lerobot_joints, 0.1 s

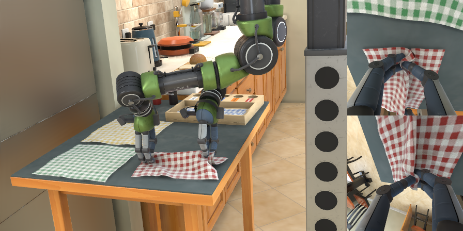R joints -73 -1 82 37 -22 138, 192 280 47, 2 40 -92, -3 -92 -40, 0, tips 0 13 137, 12 20 145, -12 21 145. L joints 22 -10 95 37 -100 69, 367 270 24, 0 1 -100, 0 -100 -1, 0, tips 0 1 144, 12 -8 147, -12 -8 145. Torso joints 807. Base. Camera -188 1393 525, 37 -88 -29, -93 -36 -9
{"right_j1.pos": -73.1, "right_j2.pos": -1.3, "right_j3.pos": 82.4, "right_j4.pos": 37.0, "right_j5.pos": -22.3, "right_j6.pos": 138.3, "right_grip.pos": 0, "right_thumb_x.pos": 0.0, "right_thumb_y.pos": 12.7, "right_thumb_z.pos": 137.3, "right_index_x.pos": 11.5, "right_index_y.pos": 20.4, "right_index_z.pos": 145.1, "right_middle_x.pos": -11.5, "right_middle_y.pos": 21.3, "right_middle_z.pos": 144.8, "left_j1.pos": 22.4, "left_j2.pos": -10.1, "left_j3.pos": 95.5, "left_j4.pos": 36.8, "left_j5.pos": -100.4, "left_j6.pos": 69.3, "left_grip.pos": 0, "left_thumb_x.pos": 0.0, "left_thumb_y.pos": 1.2, "left_thumb_z.pos": 144.1, "left_index_x.pos": 11.5, "left_index_y.pos": -8.4, "left_index_z.pos": 146.9, "left_middle_x.pos": -11.5, "left_middle_y.pos": -8.5, "left_middle_z.pos": 145.2, "t1.pos": 807.1, "forward.pos": 0.0, "left.pos": 0.0, "turn_left.pos": 0.0}

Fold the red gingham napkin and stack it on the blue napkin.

{"right_j1.pos": -72.2, "right_j2.pos": -2.9, "right_j3.pos": 85.2, "right_j4.pos": 42.2, "right_j5.pos": -22.9, "right_j6.pos": 133.0, "right_grip.pos": 0, "right_thumb_x.pos": 0.0, "right_thumb_y.pos": 27.1, "right_thumb_z.pos": 125.8, "right_index_x.pos": 11.5, "right_index_y.pos": -0.1, "right_index_z.pos": 137.0, "right_middle_x.pos": -11.5, "right_middle_y.pos": 1.4, "right_middle_z.pos": 136.9, "left_j1.pos": 21.1, "left_j2.pos": -10.9, "left_j3.pos": 99.9, "left_j4.pos": 37.0, "left_j5.pos": -102.4, "left_j6.pos": 72.5, "left_grip.pos": 0, "left_thumb_x.pos": 0.0, "left_thumb_y.pos": -28.3, "left_thumb_z.pos": 122.5, "left_index_x.pos": 11.5, "left_index_y.pos": 18.7, "left_index_z.pos": 131.4, "left_middle_x.pos": -11.5, "left_middle_y.pos": 14.2, "left_middle_z.pos": 133.2, "t1.pos": 807.2, "forward.pos": 0.0, "left.pos": 0.0, "turn_left.pos": 0.0}
